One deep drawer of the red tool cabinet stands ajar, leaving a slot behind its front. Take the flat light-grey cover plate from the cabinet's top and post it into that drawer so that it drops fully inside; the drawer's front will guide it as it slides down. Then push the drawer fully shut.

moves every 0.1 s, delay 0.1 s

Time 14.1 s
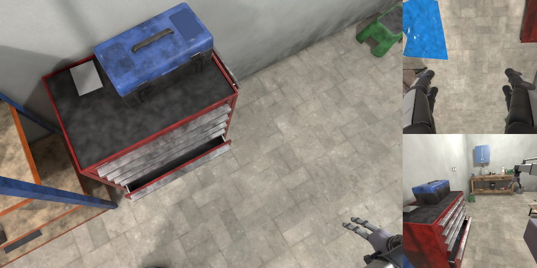C572 R639732229500600500452500588126t518426647i518574647m482574647r482426647e617670218

hold
R500497500
R500490500e500490500
R500482500e500482500
R500476500e500478500
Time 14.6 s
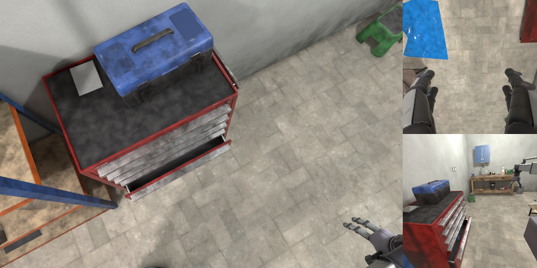C572 R639729229500600500452500588126t518426647i518574647m482574647r482426647e617669218

R500477500e500477500
R500483500e500483500
R500491500e500491500
hold
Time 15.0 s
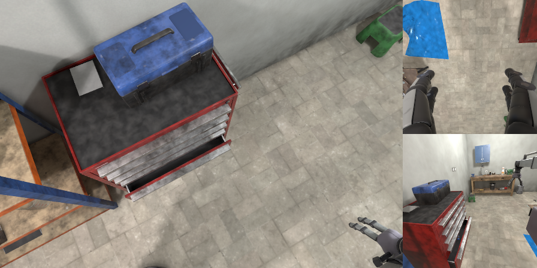C572 R639721229500600500452500588126t518426647i518574647m482574647r482426647e617660218

hold
R493501504500499500500t500503500i500498500m500498500r500502500
R484500508500498500500t500506502i500490503m500490503r500510503
R470500516500496500500t500502500i500498500m500498500r500502500
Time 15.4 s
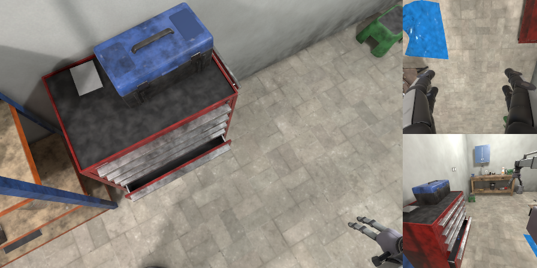C572 R638721230500600500452500587126t518428647i518572647m482572647r482428647e616659218

R459500523500494500500t500507502i500490503m500490503r500510503
R452500527500492500500t500515503i500479504m500479504r500521504
R449500528500492500500t500498499i500503498m500503498r500497498
R448499528500492500500
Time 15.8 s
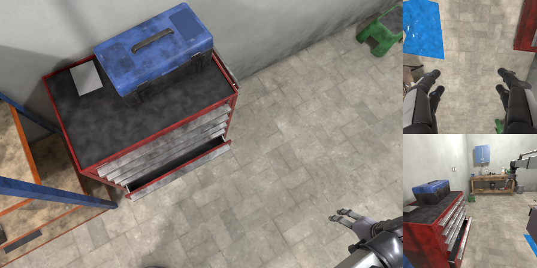C572 R621721240500600500444500583101t518440650i518557651m482557651r482443651e602659225

R448499528500492500500
R448500528500492500500
R450501528500492500500
R450500528500492501500r500499500
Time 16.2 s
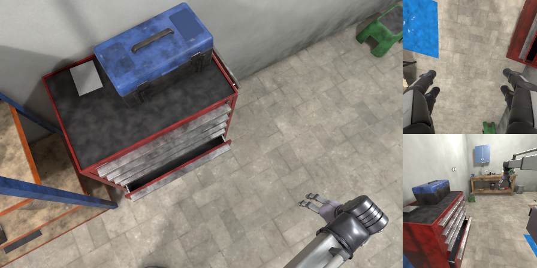C572 R599721251501600500435501576125t518429647i518570646m482570646r482430646e581659235

R449500528500492501500i500501500m500501500
R448500527501492500500
R448500526501492500500
R448500526500492501500
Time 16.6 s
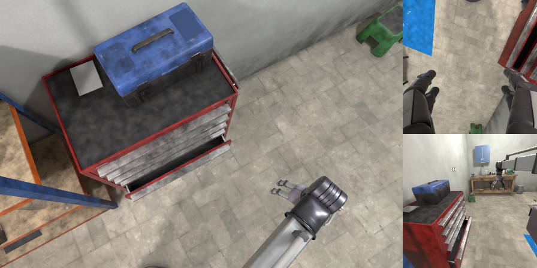C572 R577721263501600500426501567126t518429647i518571646m482571646r482429646e562659244

R448500527500492501500
R449500526500492500500
R448500525500492500500
R446500525500492500500
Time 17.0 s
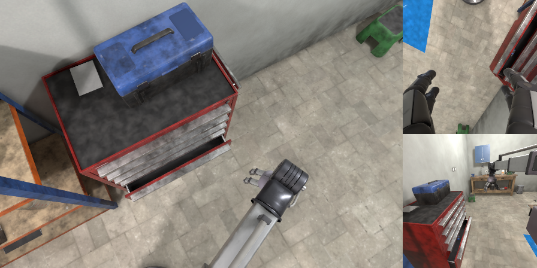C572 R556721274501600500419501558126t518429647i518571646m482571646r482429646e542659253

R447500524501493501500
R448500523501493501500
R447500523500492500500
R446500523500492500500
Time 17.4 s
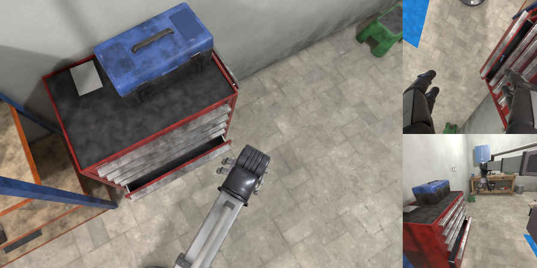C572 R533721284501600500413501549126t518429647i518571646m482571646r482429646e523659262

R445500522500492501500
R445500520500492501500
R445500520500492500500
R446500519501493500500
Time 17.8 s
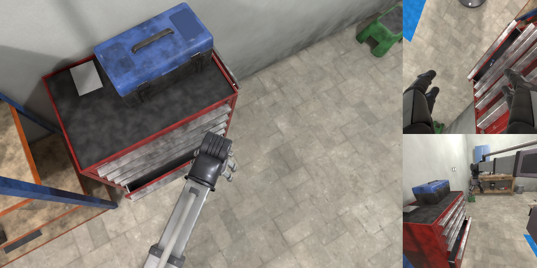C572 R510721293501600500408501539126t518429647i518571646m482571646r482429646e502659270

R445500519501493501500
R444500518500493501500
R444500518500492500500
R444500518500492500500
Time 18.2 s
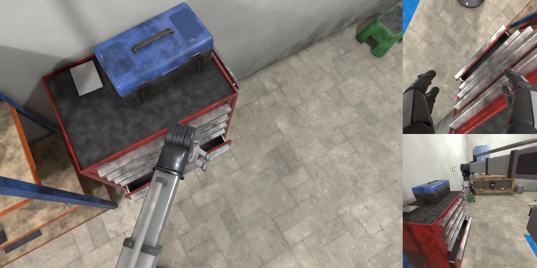C572 R488721301501600500404501529126t518429647i518571646m482571646r482429646e483659276

R443500517500492501500
R444500517500493501500
R443500517500493501500
R444500518501492500500
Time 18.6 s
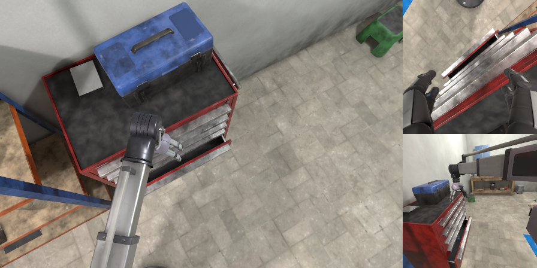C572 R464721308501600500402501518126t518429647i518571646m482571646r482429646e462659283

R446500518501492500500
R444500519500492500500
R446500520500492501500
R446500523500492501500
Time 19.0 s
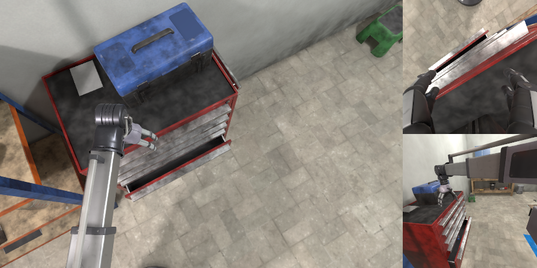C572 R441721316501600501400501507126t518429647i518571646m482571646r482429646e442659290

R446500525500491501500
R447500528500491500500
R450500531500491500500
R453500535500490500500
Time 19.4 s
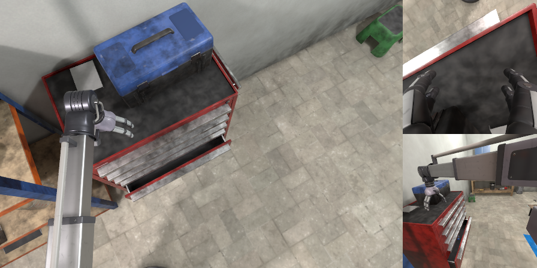C572 R419721327501600501400501494126t518429647i518571646m482571646r482429647e423659300

R455500538500490501500
R459500542501490501500
R464500545501490500500
R470500543500490500500
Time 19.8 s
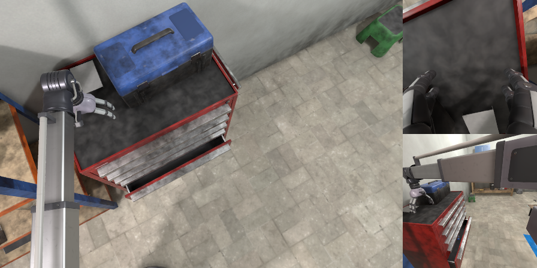C572 R401721343501600501402501480126t518429647i518571646m482571646r482429647e406659316

R477500539500492500500
R485500529500494501500
R492500518500496500500
R497500508
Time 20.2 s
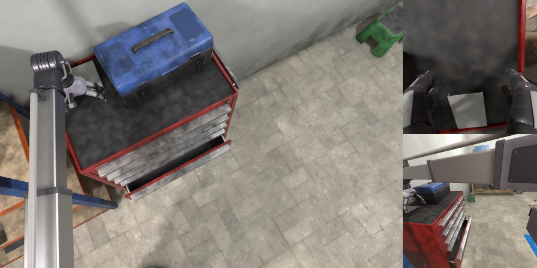C572 R393721358500600501405501470126t518429647i518571646m482571646r482429647e397659332

R499500502
hold
hold
R498500507500499501500
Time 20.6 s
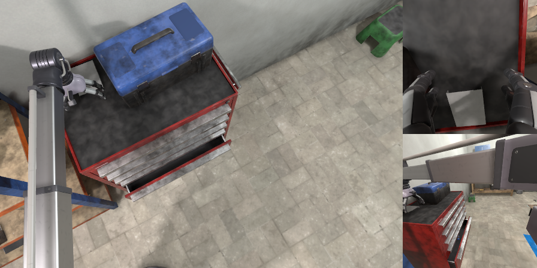C572 R392721359501600501405501469126t518429647i518571646m482571646r482429646e396659334

R496500516500497500500
R494500526500495500500
R492500532500494500500
R492500534500494500500
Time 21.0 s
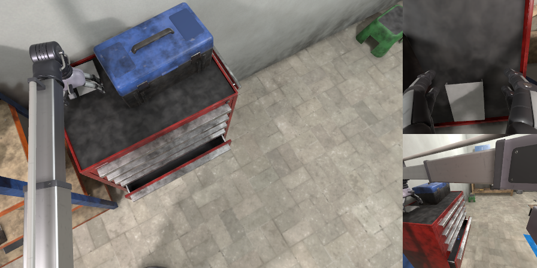C572 R390721366501600501407501464126t518429647i518571646m482571646r482429647e395659340

R492500533500495500500
R494500525501496500500
R496500515501497500500
R498500506
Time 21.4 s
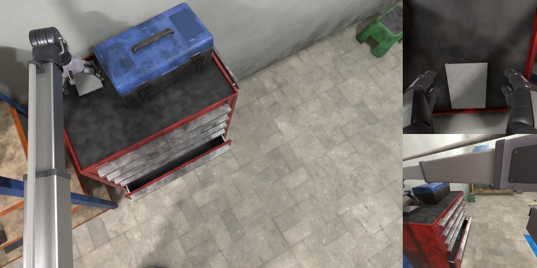C572 R387721379501600501409501458126t518429647i518571646m482571646r482429647e392659353

R499500502
hold
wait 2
R500505500e501505501
R500513500e501513501
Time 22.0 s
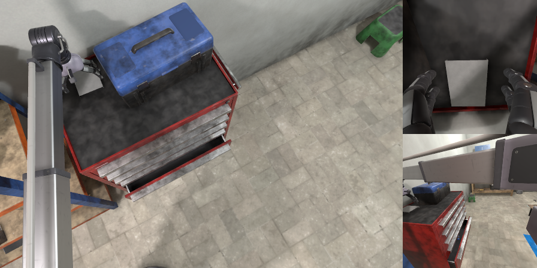C572 R387721379501600501410501457126t518429647i518571646m482571646r482429646e391659354

R500521500e500520501
R500524500e500523501
R500522500e500522501
R500515500e500515501
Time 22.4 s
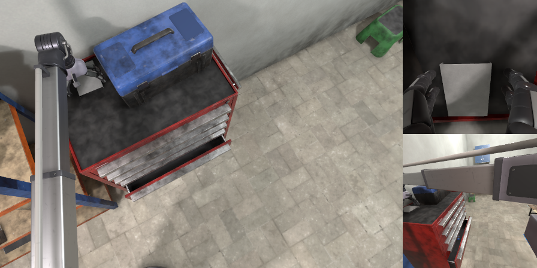C572 R387729379501600501410501457126t518429647i518571646m482571646r482429647e391666354

hold
hold
hold
R500500500i500499501
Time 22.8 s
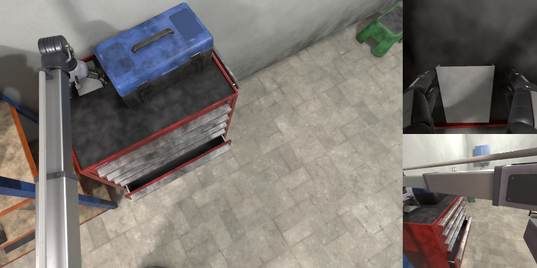C572 R387732379500600501410501457126t518429647i518572646m482572646r482429646e392670354

hold
Rt500505500i500494500m500494500r500505500
R501500501t500510500i500489500m500489500r500510500
R503500501t500511500i500487500m500487500r500512500
R504500502t500509500i500486501m500487501r500512500
R503501502500501500500t500507500i500486501m500486501r500498500
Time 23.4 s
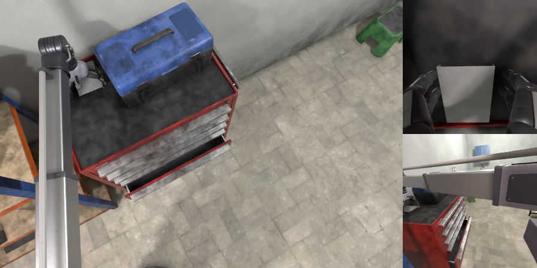C572 R387732380500600501410501457112t518437647i518565646m482563646r482438647e392670354

R503501502t500506500i500485501m500487501
R503501502t500507500m500494500
Rt500499501i500493501m500500501
Rt500503501i500488501m500488501r500514501
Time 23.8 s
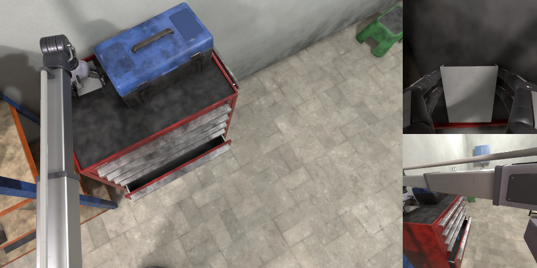C572 R388731380499600501409500458097t518443646i518556646m482556646r482437647e393670355

Rt500513501i500473500m500473499r500529501
Rt500524500i500460496m500459495r500540499
Rt500525500m500462496r500534499
hold
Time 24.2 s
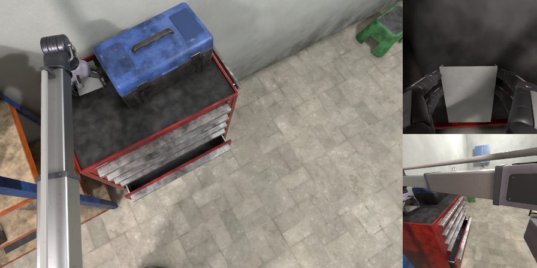C572 R389731380500600501409500458094t518443647i518553646m482553646r482442647e393670355

R500500501i500464497m500464496r500535499
R500494501e499493499
R500485501e499484500
R500477500e499478500
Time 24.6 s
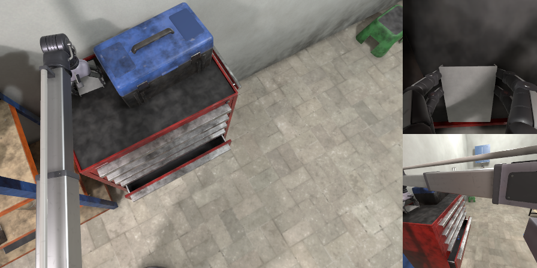C572 R389730380500600501409500458094t518443647i518552646m482552646r482442647e393669355

R500475499e499477500
R500482500e499482499
R500491500
R500498500
